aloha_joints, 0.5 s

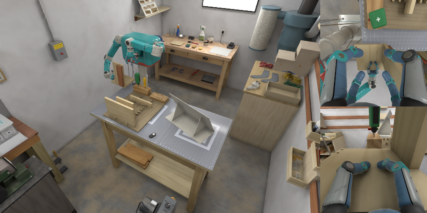R joints 12 38 -43 94 133 -50 32, 337 -81 1028, 3 100 -5, 69 -5 -72, 22, tips 0 -17 123, 18 0 123, 0 18 122, -18 0 123. L joints 96 50 -65 120 108 -92 -43, 336 108 1293, 1 -4 -100, 71 71 -2, 56, tips 0 35 122, 34 0 123, 0 -35 123, -34 0 123. Torso joints 653. Base. Camera 1670 1226 2123, -67 -39 -63, -50 86 0
[1.674, 0.872, -1.128, 2.094, 1.886, -1.609, -0.750, 0.44, 0.000, 0.035, 0.122, 0.034, 0.000, 0.123, 0.000, -0.035, 0.123, -0.034, 0.000, 0.123, 0.204, 0.663, -0.743, 1.642, 2.326, -0.865, 0.558, 0.17, 0.000, -0.017, 0.123, 0.018, 0.000, 0.123, 0.000, 0.018, 0.122, -0.018, 0.000, 0.123, 0.653, 0.000, 0.000, 0.000]

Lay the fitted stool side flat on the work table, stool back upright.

[1.742, 0.668, -1.058, 1.868, 1.902, -1.705, -1.373, 0.44, 0.000, 0.035, 0.122, 0.034, 0.000, 0.123, 0.000, -0.034, 0.123, -0.034, 0.000, 0.123, 0.198, 0.654, -0.735, 1.633, 2.335, -0.878, 0.536, 0.05, 0.001, 0.014, 0.099, -0.024, -0.005, 0.079, 0.002, -0.019, 0.092, 0.022, -0.005, 0.085, 0.655, 0.000, 0.000, 0.000]
